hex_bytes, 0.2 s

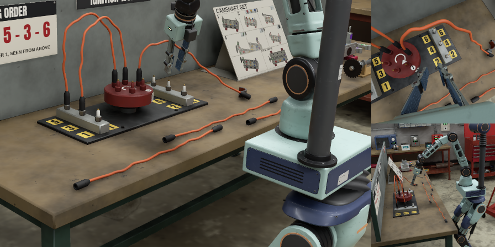R -10 493 1856, -14 91 38, 79 -13 60, 31. Base. Camera 659, 2 35 94, 100 -5 0

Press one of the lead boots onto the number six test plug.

7239DF7CB83270B67EC69800800800
